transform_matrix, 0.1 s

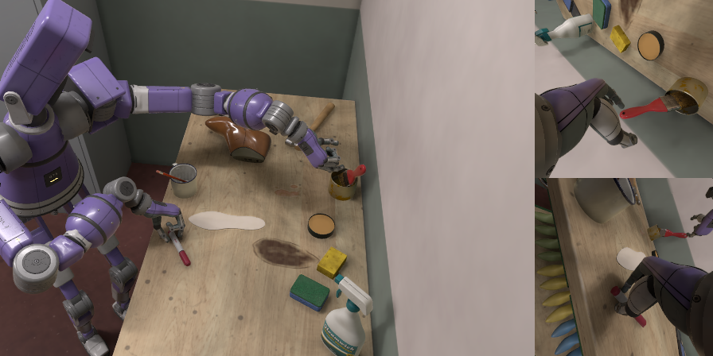R 376 154 15, 42 -13 -90, 30 95 0, 13, tips 14 28 125, 15 67 126, 6 44 74, -10 40 66. L 630 588 221, 40 86 -33, -73 51 45, 39, tips 15 -10 125, 15 -83 126, 7 -43 74, -10 -40 66. Camera 1106 -321 1146, -44 54 -72, 75 66 5
right matrix: -0.856 0.305 0.417 0.376 0.275 0.952 -0.133 0.154 -0.438 0.001 -0.899 0.015; gripper: 0.013; thumb: 0.014 0.028 0.125; index: 0.015 0.067 0.126; middle: 0.006 0.044 0.074; ring: -0.010 0.040 0.066
left matrix: -0.556 -0.730 0.398 0.630 -0.063 0.515 0.855 0.588 -0.829 0.450 -0.332 0.221; gripper: 0.039; thumb: 0.015 -0.010 0.125; index: 0.015 -0.083 0.126; middle: 0.007 -0.043 0.074; ring: -0.010 -0.040 0.066

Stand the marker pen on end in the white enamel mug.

right matrix: -0.857 0.305 0.415 0.376 0.273 0.952 -0.135 0.153 -0.436 -0.003 -0.900 0.013; gripper: 0.004; thumb: 0.014 0.033 0.125; index: 0.016 0.059 0.126; middle: 0.006 0.044 0.075
left index: 0.015 -0.084 0.125; ring: -0.010 -0.041 0.066
